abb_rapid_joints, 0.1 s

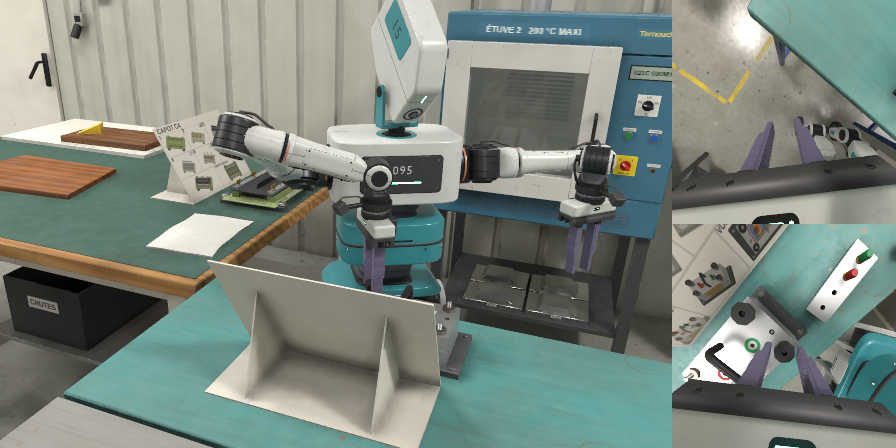R joints 122 31 -109 127 -69 73 -9, 317 -97 1012, 0 0 -100, -99 -11 0, 46. L joints 104 92 -88 126 -81 103 -128, 310 400 1028, 0 0 -100, 28 -96 0, 36. Torso joints 387. Base. Camera 1473 -348 1622, -92 13 -37, 14 99 1
T_ROB_R: MoveAbsJ [121.7,31.5,-109.4,126.7,-68.8,73.1,-9.0], vmax, fine, tool0;
T_ROB_R: g_MoveTo 46.4;
T_ROB_L: MoveAbsJ [104.1,91.8,-87.9,126.2,-80.9,103.2,-128.2], vmax, fine, tool0;
T_ROB_L: g_MoveTo 36.4;
Set_torso [386.9];
Set_base [0.0,0.0,0.0];

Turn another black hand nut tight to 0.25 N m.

T_ROB_R: MoveAbsJ [118.9,32.1,-106.5,126.8,-70.3,75.5,-36.0], vmax, fine, tool0;
